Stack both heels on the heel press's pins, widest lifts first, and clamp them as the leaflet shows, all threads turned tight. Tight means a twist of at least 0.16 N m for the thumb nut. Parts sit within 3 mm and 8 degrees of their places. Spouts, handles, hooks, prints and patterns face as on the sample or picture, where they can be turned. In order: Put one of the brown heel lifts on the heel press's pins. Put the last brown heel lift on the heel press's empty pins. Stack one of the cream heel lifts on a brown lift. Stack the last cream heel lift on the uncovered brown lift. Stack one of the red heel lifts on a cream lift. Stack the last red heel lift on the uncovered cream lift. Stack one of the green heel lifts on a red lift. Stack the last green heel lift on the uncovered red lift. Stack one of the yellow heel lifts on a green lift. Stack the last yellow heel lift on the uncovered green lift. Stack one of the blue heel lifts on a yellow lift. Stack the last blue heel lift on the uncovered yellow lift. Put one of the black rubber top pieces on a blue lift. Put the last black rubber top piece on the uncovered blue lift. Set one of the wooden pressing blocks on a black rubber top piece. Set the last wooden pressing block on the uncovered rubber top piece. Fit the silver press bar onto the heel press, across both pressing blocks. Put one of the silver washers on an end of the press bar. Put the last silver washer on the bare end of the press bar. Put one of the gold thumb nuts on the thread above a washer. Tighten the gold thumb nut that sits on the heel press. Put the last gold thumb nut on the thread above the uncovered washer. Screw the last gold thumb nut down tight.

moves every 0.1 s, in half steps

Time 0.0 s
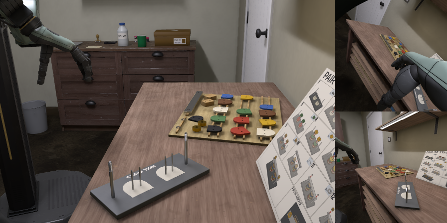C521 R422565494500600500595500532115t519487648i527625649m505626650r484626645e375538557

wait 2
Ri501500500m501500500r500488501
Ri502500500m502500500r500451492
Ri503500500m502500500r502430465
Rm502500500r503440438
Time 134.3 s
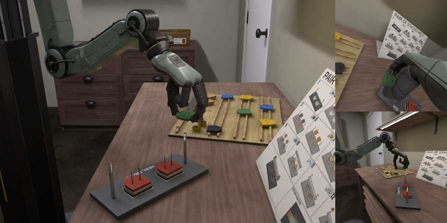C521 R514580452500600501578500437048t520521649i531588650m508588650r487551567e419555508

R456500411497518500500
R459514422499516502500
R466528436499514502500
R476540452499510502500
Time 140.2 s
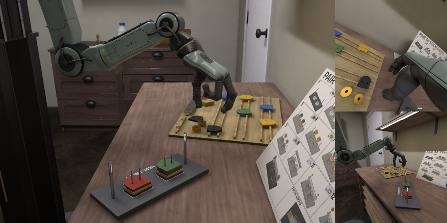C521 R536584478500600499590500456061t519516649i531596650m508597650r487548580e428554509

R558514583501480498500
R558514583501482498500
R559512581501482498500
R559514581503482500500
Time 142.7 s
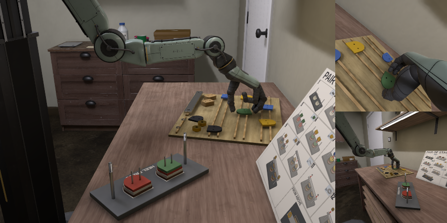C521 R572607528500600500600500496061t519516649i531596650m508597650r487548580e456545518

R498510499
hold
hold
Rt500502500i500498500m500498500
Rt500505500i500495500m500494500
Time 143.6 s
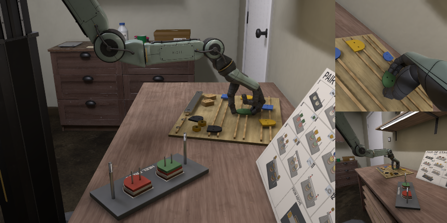C521 R571608528500600500600500496050t519521649i531590650m508590650r487548580e456545518

Rt500502499i499499500m500499499
Rt500507499i499499500m500499499r500500498
Rt501513498i499498499m500498498r500500496
Rm500496499
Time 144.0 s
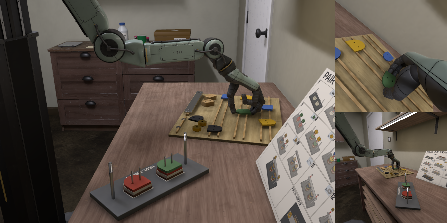C521 R571608528500600500600500496048t519522648i530589650m508589650r487548578e456545518

Ri500494499m499494499r500500496
Rr500500497
Rr500500497
Rr500500497
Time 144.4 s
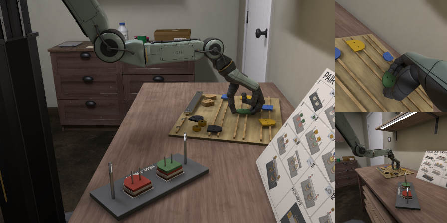C521 R571608528500600500600500496047t520522648i531589650m508589650r487548574e456545518

hold
R500498500r500501497
R500488500
R500476500t500510499r500501497
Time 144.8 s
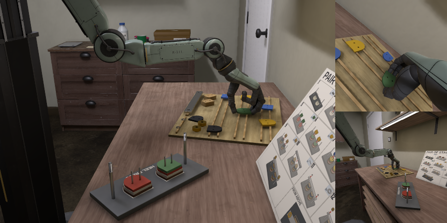C521 R572607528500600500600500496047t520522648i531589650m508588650r487549570e456545518

R494466495500502500500
R486462485500504500500r500501498
R474464466500506500500
R461466447500510500500m500495499r499502499
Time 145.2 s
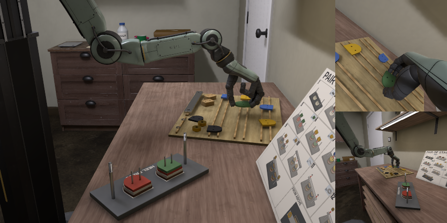C521 R568599524500600500600500493048t519522649i531589650m508588650r487550568e452547516

R449470434500512500500
R441474425500514500500
R438478419499516502500
R438480419500516503500
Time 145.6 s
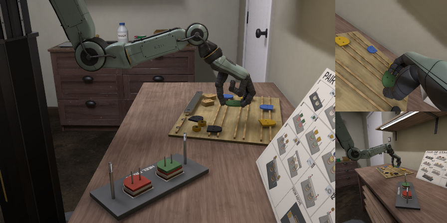C521 R556593508501600500598499483048t519522649i531589650m508588650r486552567e440551512

R436482418500516503500
R436484418499516502500
R436484418499516502500
R435484416499518502500
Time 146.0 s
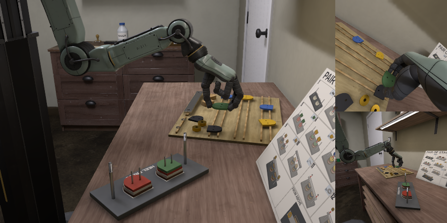C521 R542589490501600501596500471048t519522649i531589650m508588650r486552567e430554510

R438486416499518502500
R436486418499516502500
R436484415499516502500
R435486416499516502500
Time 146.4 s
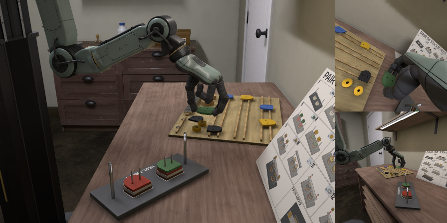C521 R528585471501600500591499459047t519522649i531588650m508588650r486552567e422555509

R436486418499516502500
R436484418499516502500
R438484416499518502500
R438486416499518502500
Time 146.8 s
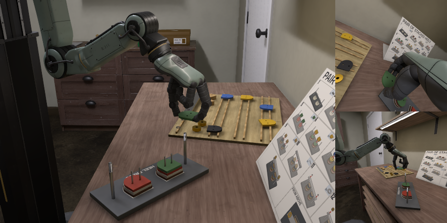C521 R514581453501600500585499447047t519522649i531588650m508588650r486552567e418555508

R436484418499516502500
R436486418499516502500
R436488415499516502500
R436492418499516502500
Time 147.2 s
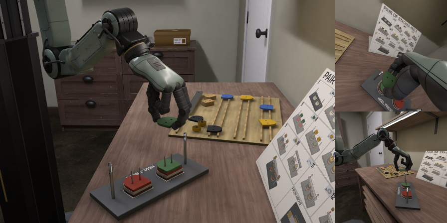C521 R500578434501600501578499437047t519522649i531588650m508588650r486552567e418555506

R436502418499518502500
R439512420499516502500
R447526430499514502500
R457540443499512502500
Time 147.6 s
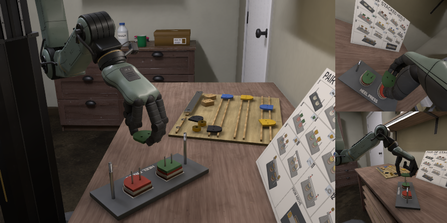C521 R486581417501600501570500428047t519522649i531588650m508588650r486552567e418555502

R472550462499508502500
R483550477499504502500
R494540489
R498526496
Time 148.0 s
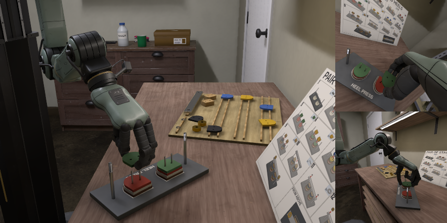C521 R482591411500600501567500426047t519522649i531588650m508588650r486552567e417555502

R500514500
R500506500
hold
R499502502
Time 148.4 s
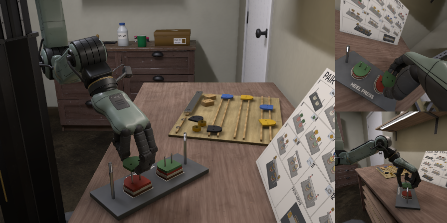C521 R482593411500600500567500426047t519522649i531588650m508588650r486552567e416555502

hold
hold
hold
R502502501
R502506501500498500500
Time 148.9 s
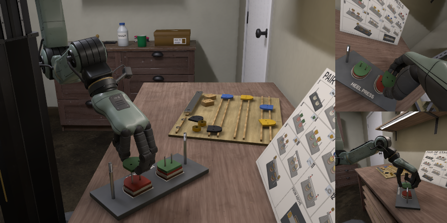C521 R482594411500600500567500426047t519522649i531588650m508588650r486552567e416555503

R500508500500496500500
R500510500
R500514500
R500518500
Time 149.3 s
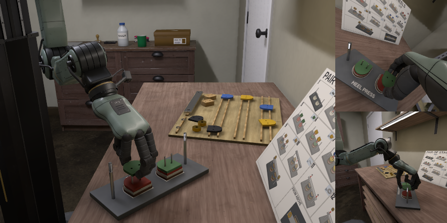C521 R482596411500600500568500427047t519522649i531589650m508588650r486552567e416555503

R500526500
R500536503
R500532503
R499524502
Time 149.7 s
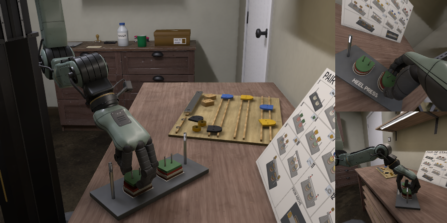C521 R482603411500600500568500427047t519522649i531589650m508589650r486552567e416555504

R499512502
hold
hold
Rt500507499i499496499m500496498
Rt500502500i500499500m500499500
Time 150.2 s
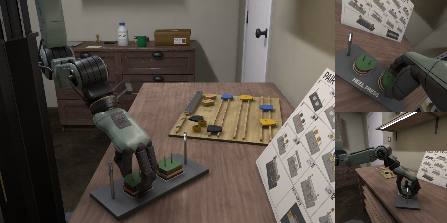C521 R482604411500600500568500427048t519522649i531589650m508589650r486552567e416555504

Rt500499500i500501500m500501500
hold
Rt500499500
Rt500499500i500501500m500501500
